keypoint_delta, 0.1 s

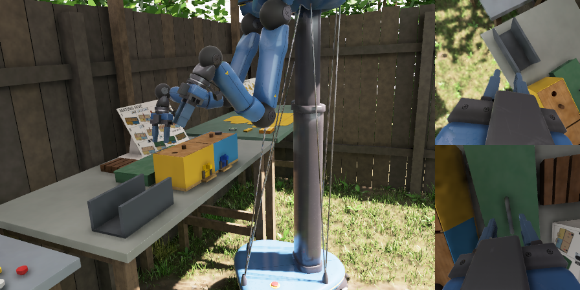R -285 369 1578, -11 97 -23, -90 0 43, 50. L -132 200 1096, -49 85 -21, -40 0 92, 32. Base. Camera 505, -1 25 97, 100 6 0

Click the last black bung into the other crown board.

R496528499499501500500501502 L500500500 B500500500
